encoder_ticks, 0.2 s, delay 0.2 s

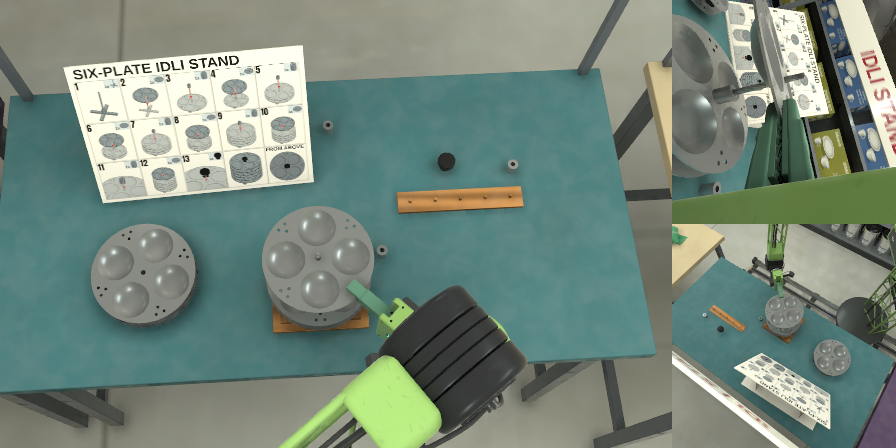R joints -1 68 105 80 91 -84, 773 247 166, -18 98 0, 0 0 100, 2. Torso joints 873. Base. Camera 502 -48 1497, 23 27 -93, 79 -62 1
2040,2823,3245,2962,3086,1097,2,873,0,0,2048

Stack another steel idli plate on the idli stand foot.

2040,2876,3216,2963,3084,1075,0,873,0,0,2048
